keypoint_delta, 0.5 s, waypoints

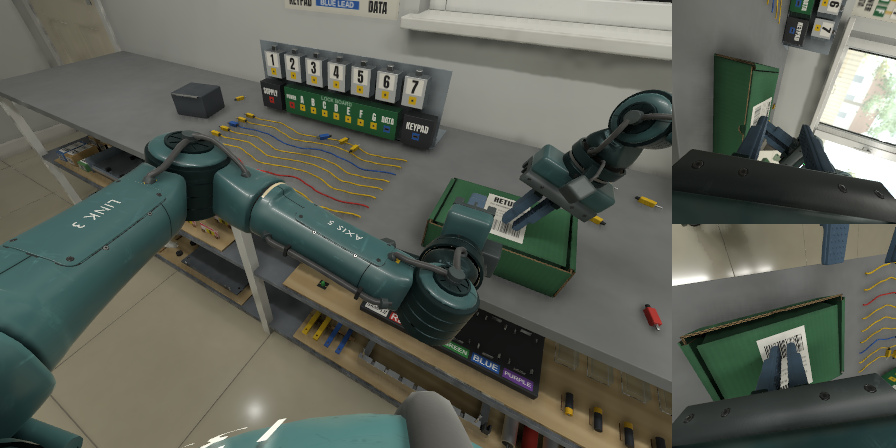R 303 349 389, -32 93 21, -81 -38 45, 10. L 200 302 342, 50 21 84, 10 -98 19, 45. Base. Head 15 43. Camera 447, 0 68 73, 100 0 0

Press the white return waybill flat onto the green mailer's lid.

R546435460533516483468486519 L500500500 B500500500
